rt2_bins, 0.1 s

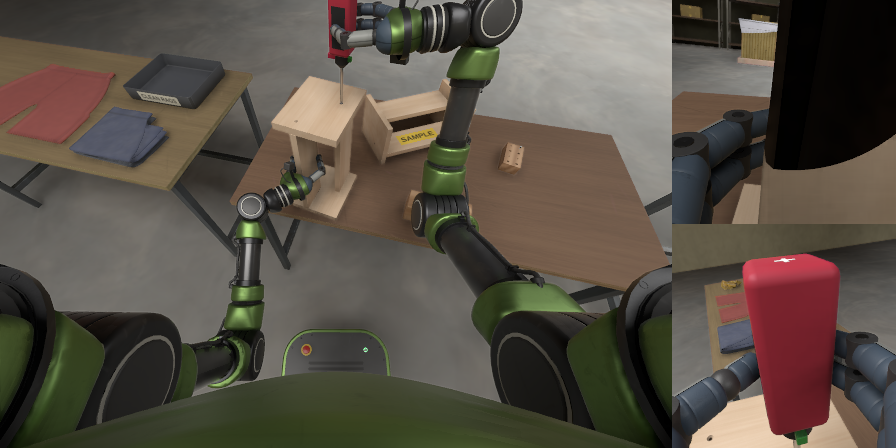R 636 -13 492, 57 81 -15, 82 -57 1, 35, tips 0 -21 142, 12 30 148, -12 30 148. L 632 71 169, 94 -35 0, -35 -94 2, 11, tips 0 19 144, 12 -9 145, -12 -10 145. Base. Head 0 60. Camera 97 0 700, 50 0 -87, 0 -100 0

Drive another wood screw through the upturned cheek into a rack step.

0 130 121 134 128 128 123 216 128 128 128 128 128 128 128 128 128 128 128 128 128 128 128 255 128 128 128 128 128 128 128 128 128 128 128 128 128 128
